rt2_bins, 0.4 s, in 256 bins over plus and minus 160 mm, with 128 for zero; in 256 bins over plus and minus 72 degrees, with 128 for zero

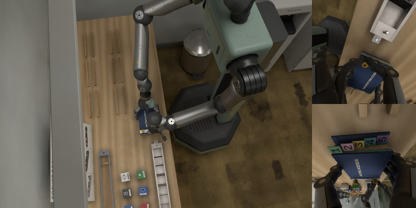R 466 89 30, 7 44 -90, -99 12 -3, 99, tips 0 -60 145, 23 54 146, 0 57 147, -23 56 146. L 437 193 55, -6 -1 -100, 98 21 -6, 2, tips 0 13 143, 23 -91 138, 0 -6 143, -23 -95 136. Base. Camera 551 625 1758, -8 -32 -94, -97 26 -1

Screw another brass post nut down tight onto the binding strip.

0 128 127 128 128 128 128 86 128 128 128 128 128 128 128 128 128 128 128 128 128 127 128 128 128 128 177 128 134 128 128 125 125 128 127 128 128 124 124 128 128 128
